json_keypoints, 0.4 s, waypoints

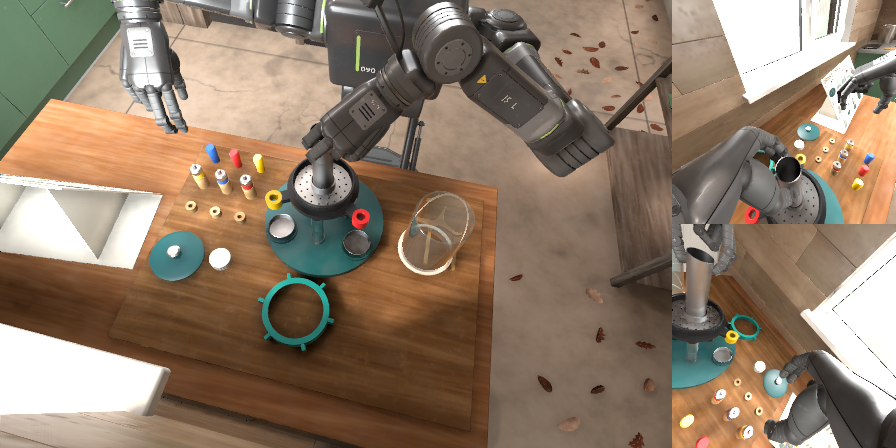R 433 -332 281, 0 0 -100, 96 30 0, 61, tips 15 9 125, 23 85 126, 6 85 126, -10 40 66, -21 39 59. L 463 -68 307, -24 -41 -88, -87 49 1, 31, tips 16 -22 124, 24 -68 126, 6 -68 125, -10 -43 56, -22 -42 50. Base. Camera 828 25 755, -44 -8 -89, -21 98 1
{"right": {"points": [433.9, -331.6, 400.9, 394.7, -343.6, 281.1, 472.3, -319.6, 280.8], "thumb": [15.4, 8.6, 124.6], "index": [23.2, 84.9, 125.6], "middle": [6.2, 84.9, 125.7], "ring": [-10.0, 39.8, 65.8], "little": [-21.2, 39.1, 59.4]}, "left": {"points": [492.5, -18.0, 412.0, 440.9, -55.0, 307.0, 485.3, -80.0, 306.4], "thumb": [15.5, -22.1, 124.3], "index": [23.9, -68.2, 125.6], "middle": [6.3, -67.9, 125.0], "ring": [-10.0, -42.9, 55.9], "little": [-21.9, -41.8, 50.4]}, "base": [0.0, 0.0, 0.000]}

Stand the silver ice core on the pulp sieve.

{"right": {"points": [434.3, -331.8, 400.7, 395.0, -343.8, 280.9, 472.6, -319.7, 280.6], "thumb": [15.4, 8.7, 124.6], "index": [23.2, 85.1, 125.7], "middle": [6.1, 85.3, 125.7], "ring": [-10.1, 39.9, 65.2], "little": [-21.6, 39.4, 59.3]}, "left": {"points": [492.5, -19.4, 410.4, 441.0, -55.9, 305.3, 484.4, -80.4, 304.4], "thumb": [13.6, -20.0, 126.3], "index": [23.9, -76.2, 125.6], "middle": [6.4, -72.8, 124.9], "ring": [-10.0, -40.9, 59.9], "little": [-21.2, -41.0, 51.0]}}
